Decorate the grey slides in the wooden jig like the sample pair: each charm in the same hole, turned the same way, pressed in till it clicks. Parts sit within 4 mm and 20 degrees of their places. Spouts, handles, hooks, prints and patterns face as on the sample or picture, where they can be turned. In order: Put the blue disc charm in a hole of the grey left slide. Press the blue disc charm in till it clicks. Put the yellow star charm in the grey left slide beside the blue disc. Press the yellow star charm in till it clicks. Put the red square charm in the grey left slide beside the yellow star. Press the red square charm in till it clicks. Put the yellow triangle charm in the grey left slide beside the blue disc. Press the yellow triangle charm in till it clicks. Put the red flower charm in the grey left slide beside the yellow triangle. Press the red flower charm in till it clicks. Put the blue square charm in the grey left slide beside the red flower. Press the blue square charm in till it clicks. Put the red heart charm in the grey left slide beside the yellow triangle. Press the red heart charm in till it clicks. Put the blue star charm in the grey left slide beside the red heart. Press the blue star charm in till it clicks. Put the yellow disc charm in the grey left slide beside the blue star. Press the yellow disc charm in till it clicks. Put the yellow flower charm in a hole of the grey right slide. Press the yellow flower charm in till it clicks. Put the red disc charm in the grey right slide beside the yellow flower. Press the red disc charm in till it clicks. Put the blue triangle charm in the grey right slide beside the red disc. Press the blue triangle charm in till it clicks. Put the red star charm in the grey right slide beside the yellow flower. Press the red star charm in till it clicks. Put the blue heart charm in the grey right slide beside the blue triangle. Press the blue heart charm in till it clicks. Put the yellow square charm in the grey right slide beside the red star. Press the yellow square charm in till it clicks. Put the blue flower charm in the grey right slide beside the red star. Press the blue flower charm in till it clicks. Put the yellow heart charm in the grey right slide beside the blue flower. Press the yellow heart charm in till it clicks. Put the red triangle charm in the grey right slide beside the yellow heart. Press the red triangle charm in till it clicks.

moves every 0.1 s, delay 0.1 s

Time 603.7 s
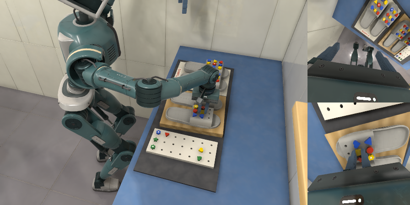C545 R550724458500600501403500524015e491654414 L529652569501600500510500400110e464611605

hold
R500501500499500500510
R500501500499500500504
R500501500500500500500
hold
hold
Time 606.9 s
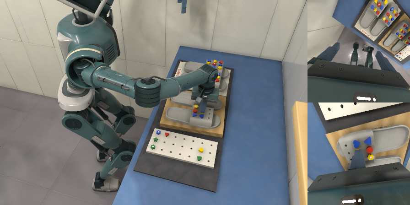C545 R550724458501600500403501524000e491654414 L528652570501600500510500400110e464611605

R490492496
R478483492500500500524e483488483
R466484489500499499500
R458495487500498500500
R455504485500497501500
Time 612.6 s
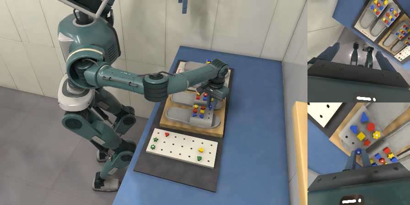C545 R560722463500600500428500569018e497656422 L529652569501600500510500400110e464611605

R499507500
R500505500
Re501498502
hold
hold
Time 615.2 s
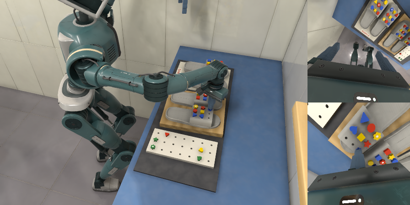C545 R559723462500600500428500569000e497656422 L529652569501600500510500400110e464611605

R500510499
R499513499
R499517499
R499521499
R499523499
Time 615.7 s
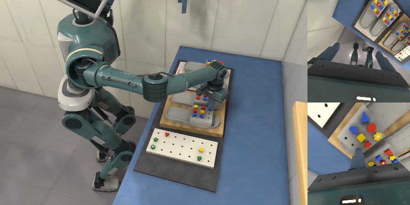C545 R559724463502600501428501569000e497656422 L528652570501600500510500400110e464611605

R499524499
hold
hold
R499514499
R499504497
R496494487
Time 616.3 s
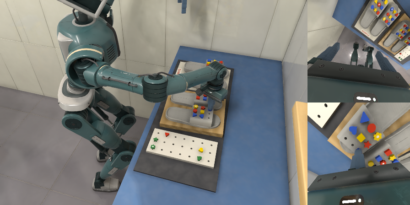C545 R559724463501600500428500569000e497656422 L529652570501600500510500400110e464611605

R492485474500499501524
R487485461500491500500
R483494451500481500500
R482505446500473500500
R483509445500469500500e471505469
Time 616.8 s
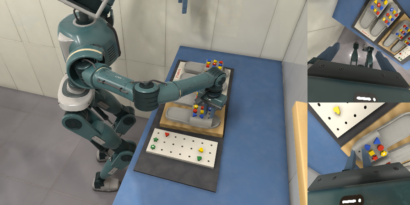C545 R552720441500600500413500550024e486656407 L529652569501600500510500400110e464611605

R483514447500467500500e473506474
R484518450500467500500
R486524458500469500500
R490526469500472500500
R494524482500479500500
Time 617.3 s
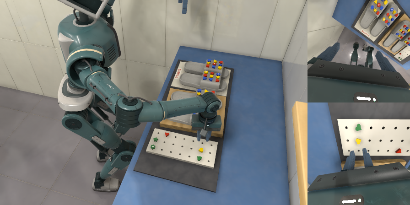C545 R545730418500600500400500496024e474661396 L529652569501600500510500400110e464611605

R498518493500487500500
R499510498500494500500
hold
R500500500
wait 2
R500505501
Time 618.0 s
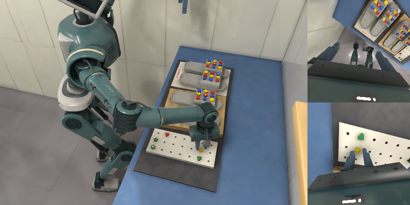C545 R544735416500600500401500484024e474663396 L529652569501600500510500400110e464611605

R500509501
R500510500
R500508500
R500506500
hold
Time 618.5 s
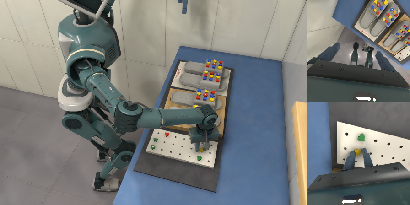C545 R544739416500600500401500484024e474664396 L529652569501600500510500400110e464611605

R500501500
R500500500500500500495
hold
R500500500500500500495
hold
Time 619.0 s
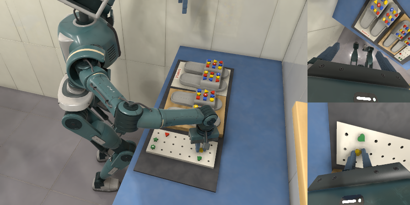C545 R544740416500600500401500484018e475664397 L529652569501600500510500400110e464611605

R500499500
R500493500
R501484501500501500495
R503473507500504500500
R505466516500506501500
R509467526499508501500e512485510
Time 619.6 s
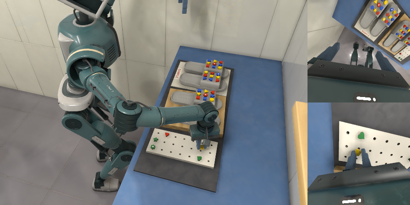C545 R545731418500600500401500488017e475661397 L529652569501600500510500400110e464611605

R511471534499510500500e517485514
R512477539500511500500e519486517
R513482541500512500500e521489520
R514485542500512500500e522492522
R514489542500511500500e522494524
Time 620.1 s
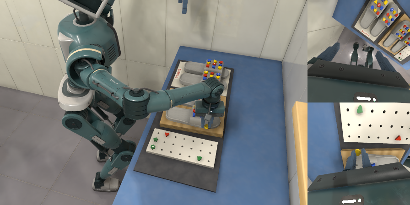C545 R551718437500600500400500507017e485655406 L529652569501600500510500400110e464611605

R514494541501510500500
R513499538500509500500
R509505527500506500500
R505509515500504499500
R502507506
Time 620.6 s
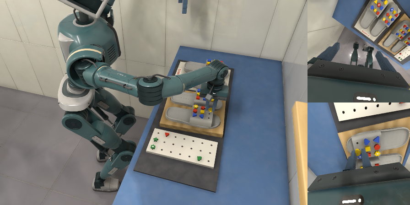C545 R557717455499600500403500522017e494654417 L529652570501600500510500400110e464611605

hold
hold
hold
R500507499
R500513500
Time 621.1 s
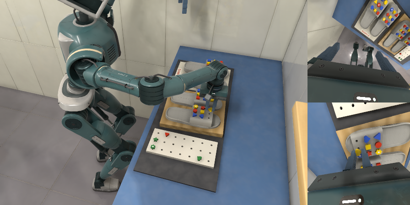C545 R557719456500600500403500524017e494655417 L529652569501600500510500400110e464611605

R500514500
R500510500
R500507500
R500505500
R500503500
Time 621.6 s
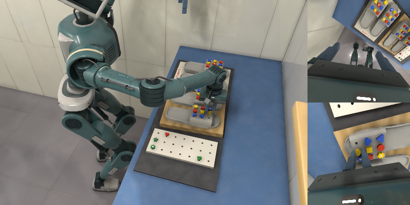C545 R557724456500600500403500524017e494657417 L529652569501600500510500400110e464611605

hold
hold
R500502500500500501510
R500502500500500501505
hold
hold
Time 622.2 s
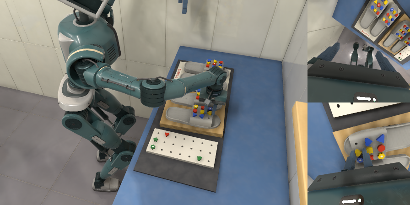C545 R557725456500600500403500524022e494657418 L529652569501600500510500400110e464611605

R500497500
R500494500
R500492500
R501494499
hold
hold
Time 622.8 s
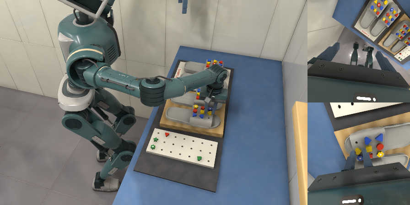C545 R557722456500600500403500524022e494656418 L529652569501600500510500400110e464611605

hold
R500500500500500500478
hold
hold
hold
hold
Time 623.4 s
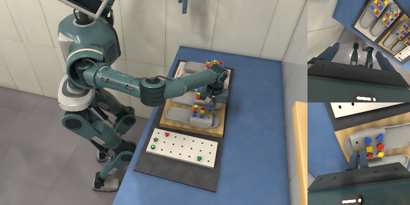C545 R558722456500600500403500524000e494656418 L529652569501600500510500400110e464611605

hold
R500502500
R500505500
R500508500
R500510500
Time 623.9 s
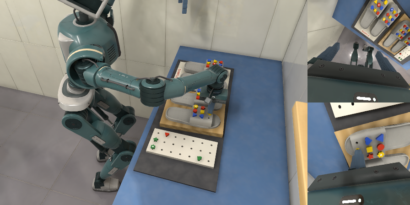C545 R558723456500600500403500524000e494657418 L529652569501600500510500400110e464611605

R500513500
R499517500
R499521500
R499523500
R499525500
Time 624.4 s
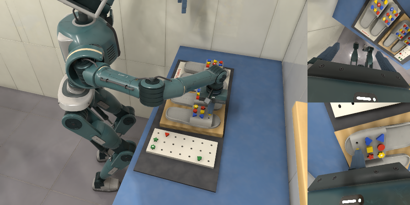C545 R558723456501600500403501524000e494657418 L528652570501600500510500400110e464611605

hold
hold
R499514500
R498504499
R490492496
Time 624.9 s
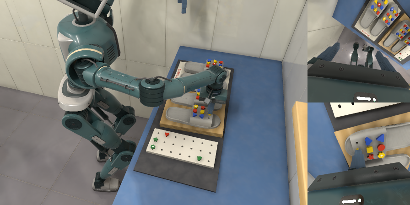C545 R558724456500600500403500524000e494657418 L529652570501600500510500400110e464611605

R479481492500500500523
R467481488501497499500e476489472
R459492485501492500500e471492469
R456502483500489501500e469500469
R456506483500487501500e467505470
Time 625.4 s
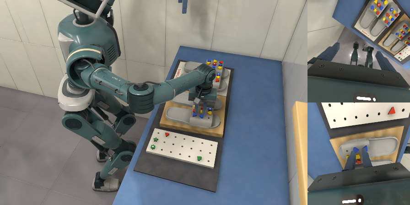C545 R541718449500600500401500514023e482654404 L529652569501600500510500400110e464611605

R456508483500487501500
R456511483500487500500
R457514484500486500500
R460518485500486501500
R464523487500488501500
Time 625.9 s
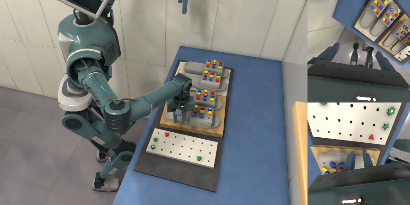C545 R520724441501600500400501492023e467658392 L529652569501600500510500400110e464611605

R470526489500489501500
R482523494500492500500
R493518497500495500500
R499511499
R500504500
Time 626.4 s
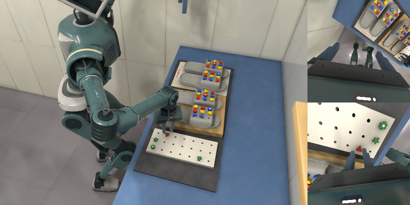C545 R510735437500600500403500477023e456664387 L529652569501600500510500400110e464611605

hold
hold
R500505500
R500510500
R500511500
R500508501
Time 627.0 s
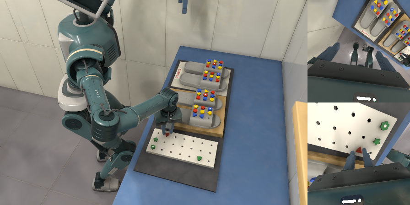C545 R510738437500600500403500477023e457665387 L529652569501600500510500400110e464611605

R500505501
hold
hold
R500500500500499500495
hold
